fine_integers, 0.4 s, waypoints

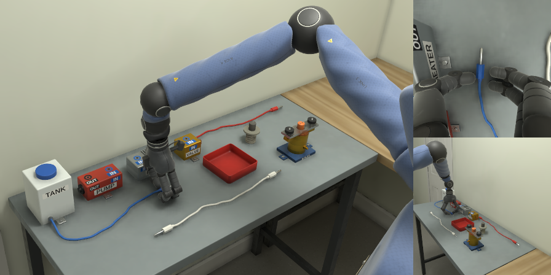R 838 -91 4, -2 -10 -100, -98 22 0, 25, tips 0 -24 159, 15 23 160, -15 23 160. Base. Camera -104 751 1072, 56 -61 -56, -70 -71 6
83768,-9122,401,19194,-23897,953,2518,0,-2443,15889,1517,2334,16010,-1517,2317,15979,0,0,0

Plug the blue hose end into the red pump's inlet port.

83773,-9219,565,19194,-23871,920,2549,0,-2471,15902,1517,2337,16048,-1517,2337,16048,-16,-1,-3
